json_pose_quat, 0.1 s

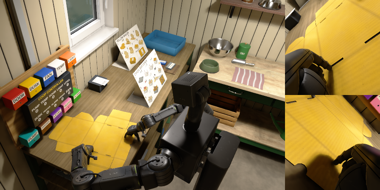R 433 -115 13, 0 0 -100, 94 33 1, 58, tips 13 -10 103, 13 84 105, 5 37 63, -9 34 56, -18 32 51. L 548 147 13, 0 0 -100, -46 89 0, 53, tips 13 6 103, 13 -83 105, 5 -36 62, -9 -34 56, -18 -32 50. Base. Camera -116 712 1210, 39 -66 -64, -83 -56 6
{"right": {"position": [0.433, -0.115, 0.013], "rotation": [0.001, 0.577, 0.817, 0.003], "gripper": 0.058, "thumb": [0.013, -0.010, 0.103], "index": [0.013, 0.084, 0.105], "middle": [0.005, 0.037, 0.063], "ring": [-0.009, 0.034, 0.056], "little": [-0.018, 0.032, 0.051]}, "left": {"position": [0.548, 0.147, 0.013], "rotation": [0.002, -0.239, 0.971, -0.002], "gripper": 0.053, "thumb": [0.013, 0.006, 0.103], "index": [0.013, -0.083, 0.105], "middle": [0.005, -0.036, 0.062], "ring": [-0.009, -0.034, 0.056], "little": [-0.018, -0.032, 0.050]}, "base": [0.000, 0.000, 0.000]}

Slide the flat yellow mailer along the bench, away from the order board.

{"right": {"position": [0.432, -0.115, 0.011], "rotation": [-0.002, 0.576, 0.817, -0.001], "gripper": 0.055, "index": [0.014, 0.075, 0.107], "middle": [0.005, 0.036, 0.063], "little": [-0.017, 0.032, 0.051]}, "left": {"position": [0.548, 0.148, 0.011], "rotation": [0.001, -0.239, 0.971, 0.000], "thumb": [0.013, 0.009, 0.104], "index": [0.013, -0.078, 0.107]}}
